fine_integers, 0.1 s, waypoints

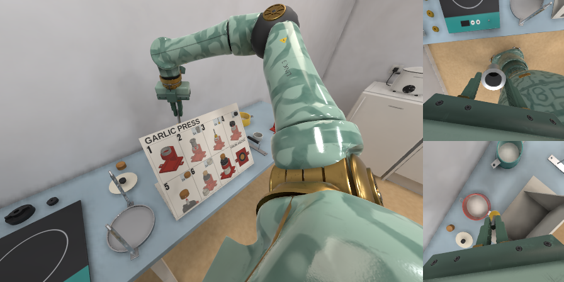R 541 -441 255, 12 -17 -98, -84 -54 -1, 10. L 298 118 277, 0 0 -100, -57 -82 0, 52. Base. Head -56 37. Camera 133 -73 518, 44 -66 -61, -83 -56 0
54087,-44081,25545,26672,-14541,2881,1026,29830,11777,27690,29968,-9404,-17,5160,0,0,0,-9789,6495

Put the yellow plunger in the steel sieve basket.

54234,-44016,25492,26633,-14381,2955,728,29960,11843,27680,29942,-9261,-9,4600,-71,-587,-49,-9787,6495
